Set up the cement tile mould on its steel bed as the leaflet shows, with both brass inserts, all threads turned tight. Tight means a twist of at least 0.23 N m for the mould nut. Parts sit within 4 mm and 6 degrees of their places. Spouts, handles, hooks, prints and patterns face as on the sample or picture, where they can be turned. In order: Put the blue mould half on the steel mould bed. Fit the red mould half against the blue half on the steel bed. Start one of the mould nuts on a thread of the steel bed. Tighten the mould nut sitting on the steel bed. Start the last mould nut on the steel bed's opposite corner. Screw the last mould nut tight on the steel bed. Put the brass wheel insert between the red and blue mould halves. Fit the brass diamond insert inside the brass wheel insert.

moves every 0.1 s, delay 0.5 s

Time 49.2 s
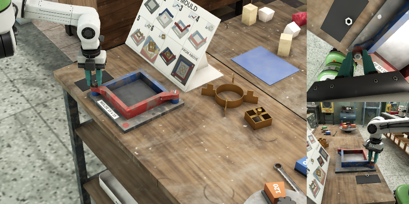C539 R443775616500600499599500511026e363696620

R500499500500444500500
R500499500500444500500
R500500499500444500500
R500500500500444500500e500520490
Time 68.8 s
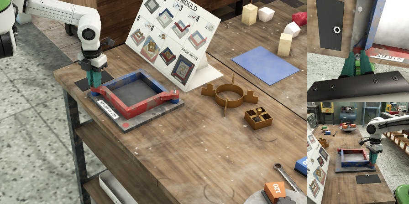C539 R443776616500600500573500431016e366689622

R499500500500502500513
hold
hold
hold
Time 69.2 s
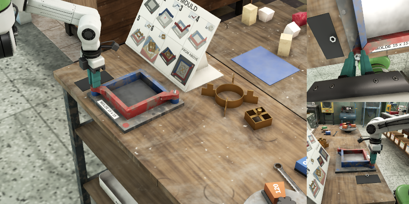C539 R443776616500600500556500417017e366688622

hold
hold
hold
hold
R500492500500498500500e495504498
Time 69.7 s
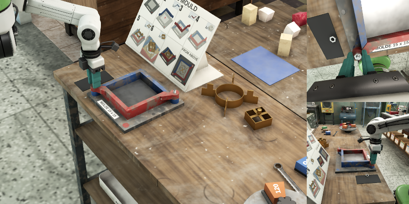C539 R442776616500600500555500416030e366688622

R500484500500495500500e494502498
R500482501500492500500e493502498
R500485502500488500508e495502498
R500489505500484500500
R500492507500482500500
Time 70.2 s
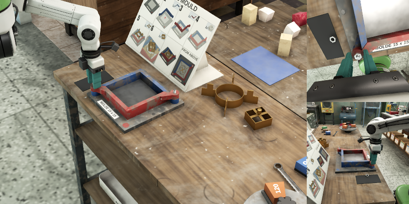C539 R442775616500600500555500416030e365688622

R499496510500482500500
R499497512500481500500
R500498513500480500500
R500499514500480500500
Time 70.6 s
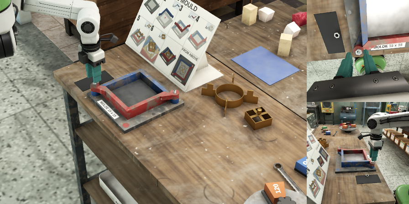C539 R442769617500600500568500427030e363689621

R499500514500481500500
R499500514500481500500
R499501513500480500500
R499501513501480500500
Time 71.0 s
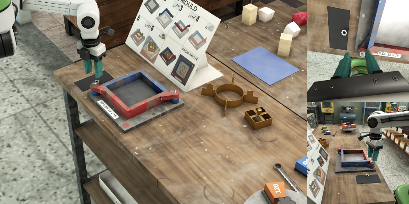C539 R442767622500600500585500448038e362690621

R499502512501481500500e501501500
R500503511500481500500
R500504509500481500500
R500505508500480500500
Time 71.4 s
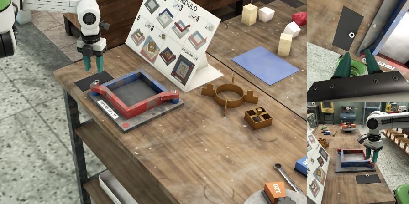C539 R442768628500600499597500474038e362692620

R500506508500480500500
R499507507500481500500
R499508505500481500500
R499510504500481500500
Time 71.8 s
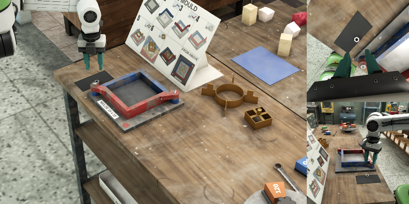C539 R442769633500600500600500502038e362693620

R500511504500480500500e502506499
R500511503500481500500
R500512502500482500500
R500513501500483500500
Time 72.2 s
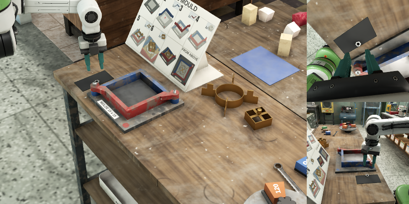C539 R442772635500600499595500530038e362697619

R500513500501486500500
R500511500501489500500
R500506500500494500500
hold
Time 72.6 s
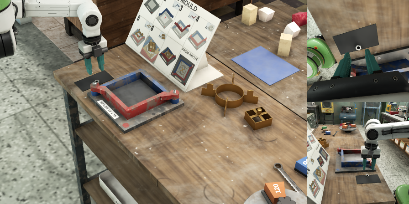C539 R441777637500600499584500555038e363700619

hold
R500500499
hold
hold
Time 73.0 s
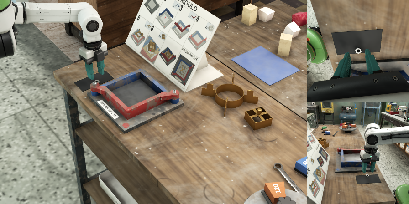C539 R441781637500600500574500568038e363704618

R500504500500500500489
R500509500
R501514500500499500500
R501516499
R500514500
R500510500
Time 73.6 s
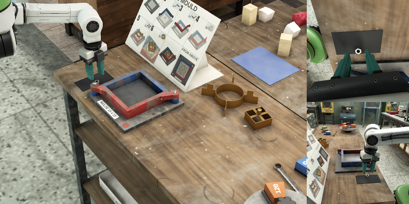C539 R441782637500600500574500568038e363704617

hold
hold
hold
R500500500500500500473
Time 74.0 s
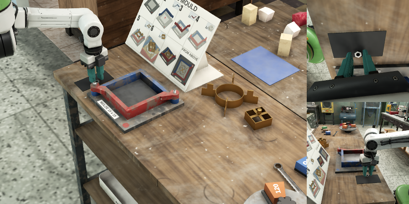C539 R442788637500600500573500568027e364708616

hold
hold
hold
hold
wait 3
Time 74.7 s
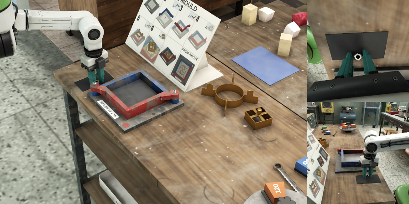C539 R442789637500600500573500568027e365708616

hold
hold
R500491500500495500500
R500482500500490500500
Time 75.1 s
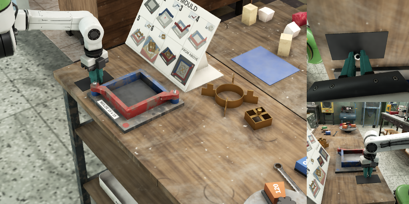C539 R442789637500600500573500568016e365708616

R499475500500486500500e495489503
R500473499500483500500e496487504
R501472499500481500500
R502473499500480500500
R504476498500480500500
R507480497500479500500
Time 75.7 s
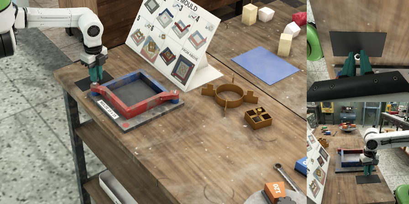C539 R442783637500600500564500577016e363706617

R511484495500480500500
R514486494500480500500
R517490492499480500500
R520493491499480500500e516501504
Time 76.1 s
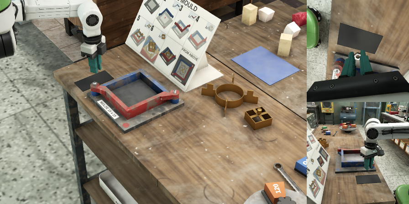C539 R443772636501600500540500591016e362702618

R523497489500480500500e521500505
R525499488500479500500e523503504
R526500488500479500500
R525500488500480500500
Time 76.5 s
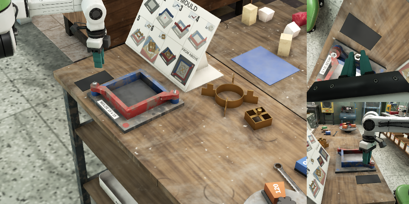C539 R448767634501600500512500599016e367702619

R525499488500480500500
R526499488500480500500
R526500488500480500500
R526500488500480500500
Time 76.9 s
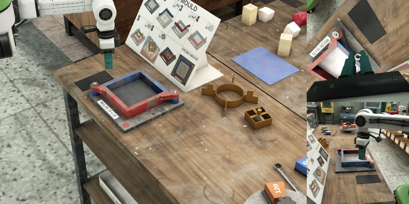C539 R458766629500600500482500598016e376703621

R525500488500479500500
R526499488500479499500
R526500488500480499500e525502498
R525500489500480500500
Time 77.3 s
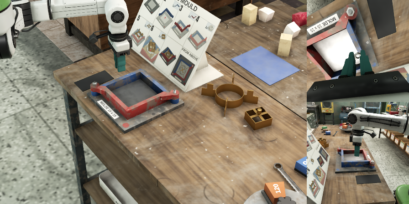C539 R469766624500600500455500589016e386706621

R525499489500480500500
R526500488500480500500
R526500488500480500500
R526499488501480500500
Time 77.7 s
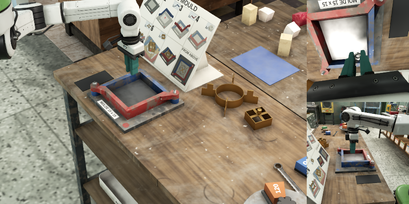C539 R480766620501600500431501572016e396708620

R525499488501480500500
R525500488500480500500
R526500488500480499500e526499492
R527500488500480499500e528498491
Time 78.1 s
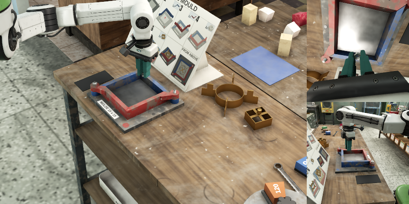C539 R490766615500600500413500549016e407709618

R528500487500480500500e528499489
R528502487500480500500e528500488
R523504489500481499500e524501489
R517505492500483499500e516502491
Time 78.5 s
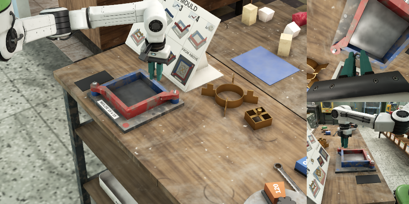C539 R501766610500600500403500522016e418710615

R510507495500485500500
R505507497500488500500
R501504500
R500501500500498499500
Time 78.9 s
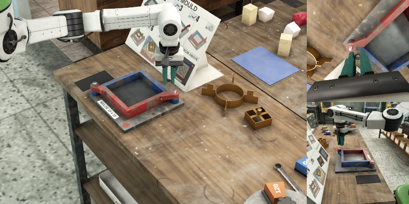C539 R512767605500600500400500494016e429710610

R499500500
hold
R500500500500500501500
hold
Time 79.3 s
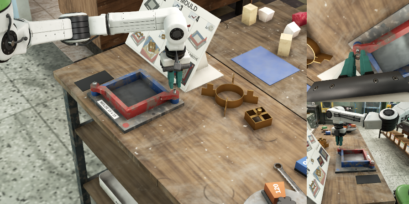C539 R515769603500600500403500477016e432711608

hold
hold
R500502500
R501505500
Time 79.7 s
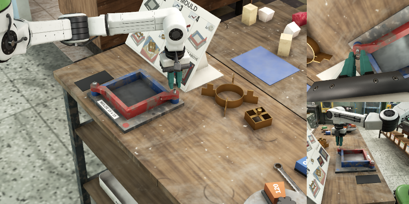C539 R515770604500600500403500477016e432711608

R500507499
R500507499
R500508500
R500509500
R500506500
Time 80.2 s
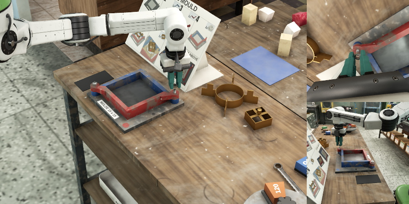C539 R515770604500600500403500477016e432711607

R500502500
hold
hold
R500500500501522500500
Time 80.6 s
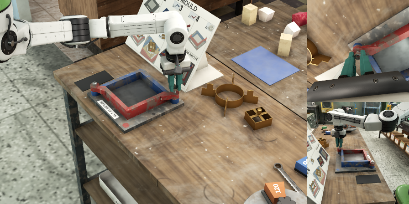C539 R515774604500600500403500477016e432713606

R500500500500545500500e500492504
R500500500500555500500
R500500500500556500500
R500500500500556500500e501491504
R500500500500556500500
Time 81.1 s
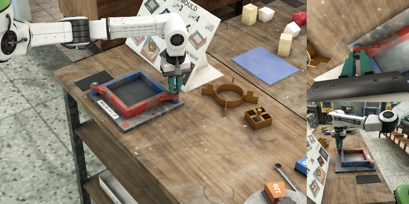C539 R515775603500600500402500479016e432713606

R500500500500556500500
R500500500500556500500e501492502
R500500500500556500500
R500500500500556500500
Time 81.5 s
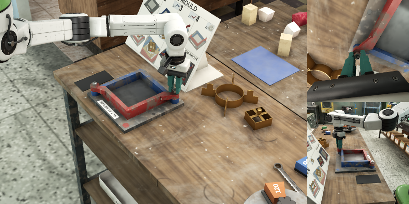C539 R515775603500600500416500554016e433710608

R500500500500556500500e501492503
R500500500500556500500
R500500500500556500500
R500500500500556500500
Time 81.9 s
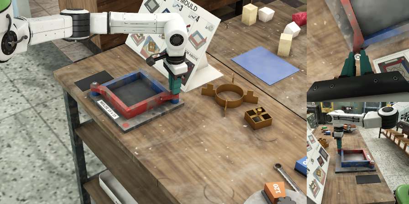C539 R515775603500600500480500598016e433706609

R500500500500556500500e500493502
R500500500500557500500
R500500500500557500500
R500500500500556500500
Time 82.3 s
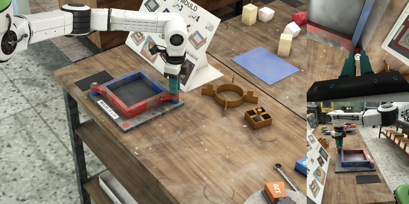C539 R515775603500600500556500583016e434704610

R500500500500556500500e501494501
R500500500500556500500
R500500500500556500500
R500500500500552500510e502496501
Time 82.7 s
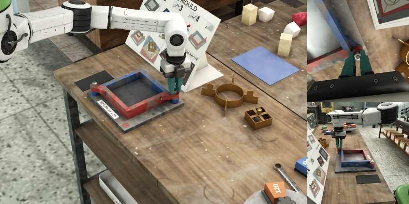C539 R515775603500600500599500517016e434702610

R500499500500534500500
R500499500500514500500
hold
hold
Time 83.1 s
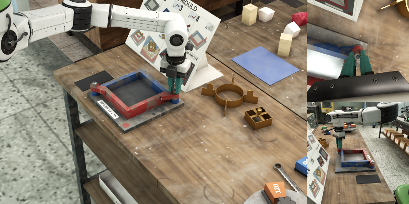C539 R515775603500600500581500441016e434700611

hold
hold
hold
R500500500500478500500
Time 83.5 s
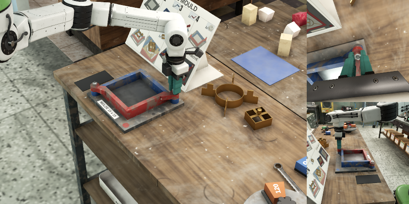C539 R515775603500600500550500414026e435699611

R500500500500455500500e500503499
R499500499500444500500
R499500499500444500500
R499500499500444500500e500504499
R500500500500444500500
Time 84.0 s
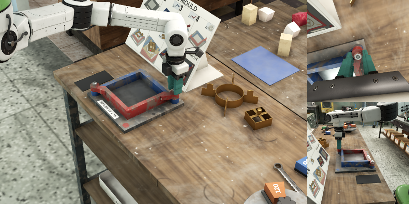C539 R515775604500600500559500420026e435699611

R501499500500444500500
R500500500500443500500e500504499
R500500500500443500500
R500499500500444500500
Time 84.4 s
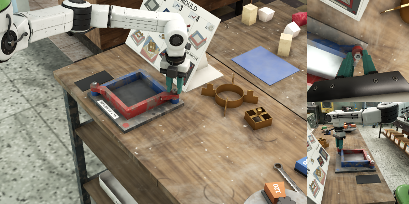C539 R515775603500600500599500487026e434701611

R500499499500444500500e499507498
R500499500500444500500
R499500500500444500500e499504499
R499500500500444500500
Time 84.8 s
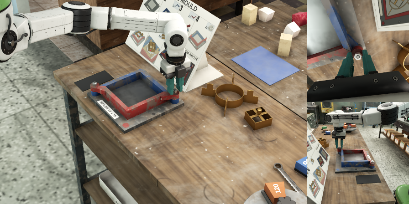C539 R515775604500600500578500563026e434703610

R500499500500443500500
R500500500500443500500e499506498
R500500500500444500500
R500500500500444500500
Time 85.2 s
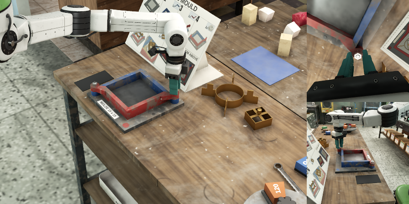C539 R515775603500600500509500600026e433706609

R500500499500444500500
R500500499500444500500e499506497
R500499500500444500500
R500499501500443500500
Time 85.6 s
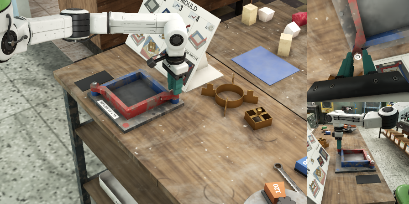C539 R515775604500600500435500576026e433708609

R500500499500443500500e499509496
R500500499500444500500
R500500500500444500500
R500500500500447500500e499507496
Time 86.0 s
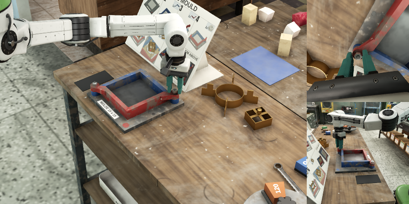C539 R515775604500600500400500505026e432712607

R499499500500466500500
hold
R500500500500498500500
R500500500500500500474
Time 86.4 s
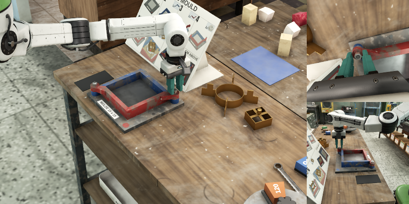C539 R515775603500600500427500432026e432716605

hold
hold
hold
hold
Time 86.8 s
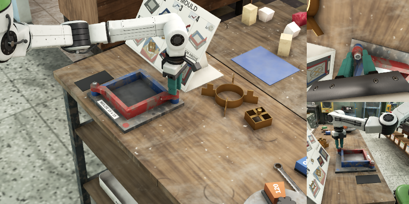C539 R515775603500600500451500413026e432717605

hold
R500499500501504500500
R500499500501522500500
R500500500500543500500
R500500500500554500500e500490505
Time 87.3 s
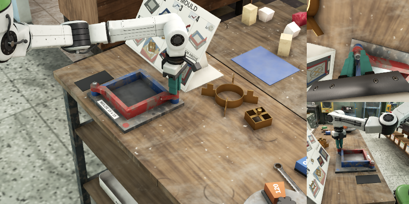C539 R515775603500600500451500413017e432717605

R500500500500556500500
R500500500500556500500
R500500500500556500500e500491505
R500500500500556500500
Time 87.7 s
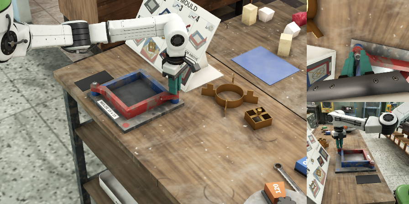C539 R515775603500600500434500425016e432716605

R500500500500556500500
R500500500500556500500
R500500500500556500500e502491503
R500500500500557500500
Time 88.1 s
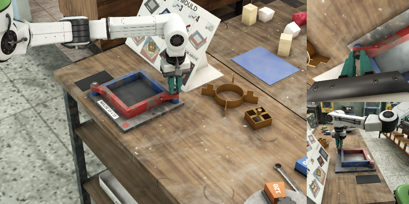C539 R515775603500600500400500495016e432712607

R500500500500557500500
R500500500500556500500e502492503
R500500500500556500500
R500500500500556500500
